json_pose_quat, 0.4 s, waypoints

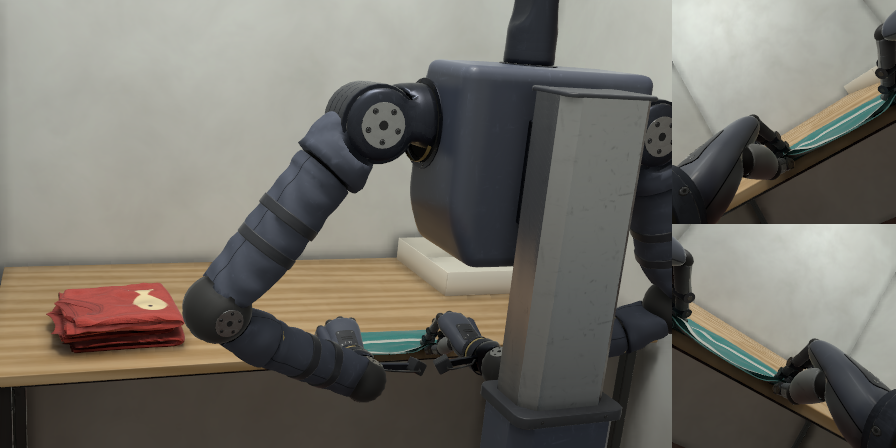R 352 -48 14, 76 10 -64, 64 0 77, 0, tips 15 37 126, 22 52 126, 4 54 127, -13 51 122, -28 49 110. L 353 135 13, 76 -11 -64, -64 0 -77, 0, tips 15 -39 125, 21 -55 127, 4 -54 126, -13 -51 123, -28 -49 109. Base. Camera -965 629 610, 91 -32 -24, -32 -95 7
{"right": {"position": [0.352, -0.048, 0.014], "rotation": [0.267, 0.624, 0.655, 0.332], "gripper": 0.000, "thumb": [0.015, 0.037, 0.126], "index": [0.022, 0.052, 0.126], "middle": [0.004, 0.054, 0.127], "ring": [-0.013, 0.051, 0.122], "little": [-0.028, 0.049, 0.110]}, "left": {"position": [0.353, 0.135, 0.013], "rotation": [0.265, -0.623, 0.657, -0.331], "gripper": 0.000, "thumb": [0.015, -0.039, 0.125], "index": [0.021, -0.055, 0.127], "middle": [0.004, -0.054, 0.126], "ring": [-0.013, -0.051, 0.123], "little": [-0.028, -0.049, 0.109]}, "base": [0.000, 0.000, 0.000]}

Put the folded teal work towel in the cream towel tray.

{"right": {"position": [0.358, -0.049, 0.044], "rotation": [0.251, 0.631, 0.662, 0.317], "thumb": [0.017, 0.059, 0.118], "index": [0.020, 0.042, 0.123], "middle": [0.005, 0.046, 0.124], "ring": [-0.012, 0.047, 0.121], "little": [-0.028, 0.050, 0.110]}, "left": {"position": [0.360, 0.135, 0.043], "rotation": [0.251, -0.630, 0.663, -0.317], "thumb": [0.017, -0.058, 0.119], "index": [0.020, -0.044, 0.123], "middle": [0.004, -0.048, 0.124], "ring": [-0.012, -0.048, 0.122]}}
